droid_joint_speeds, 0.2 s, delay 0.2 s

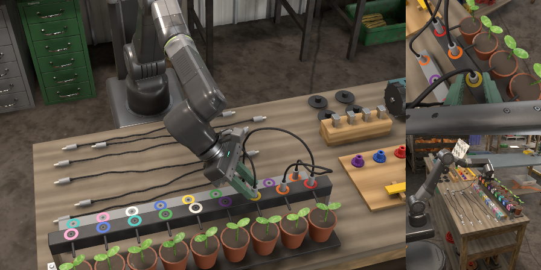R joints -5 41 53 38 64 -65, 736 127 130, 34 58 -74, 86 -51 0, 30. Torso joints 279. Base. Camera 1504 -178 1056, -71 18 -68, 26 97 -1

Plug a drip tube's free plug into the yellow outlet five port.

[0.12, -0.25, -0.24, -0.41, 0.68, 1.05, 0.76, 0.000, 0.000, 0.000, 0.00]
